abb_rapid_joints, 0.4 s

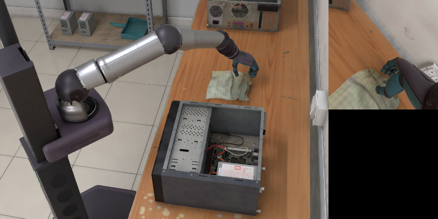R joints 10 77 31 50 103 -37 -111, 804 -9 49, 2 -1 -100, 91 -41 2, 44, tips 15 17 125, 21 76 125, 4 76 125, -13 76 121, -27 79 109. Torso joints 692. Camera -205 -1105 1252, 35 63 -69, 84 -53 -7
MoveAbsJ [10.4,76.8,31.0,49.8,103.4,-37.3,-111.0], vmax, fine, tool0;
g_MoveTo 43.7;
Set_thumb [15.1,17.4,124.5];
Set_index [20.6,76.2,125.5];
Set_middle [3.9,76.0,125.2];
Set_ring [-12.5,76.5,121.5];
Set_little [-27.5,78.8,109.3];
Set_torso [691.7];

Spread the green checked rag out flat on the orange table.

MoveAbsJ [12.4,79.6,33.7,50.9,101.1,-28.3,-122.1], vmax, fine, tool0;
g_MoveTo 43.5;
Set_thumb [15.2,17.1,124.5];
Set_index [20.6,76.3,125.5];
Set_middle [4.0,76.2,125.2];
Set_little [-27.4,79.0,109.3];
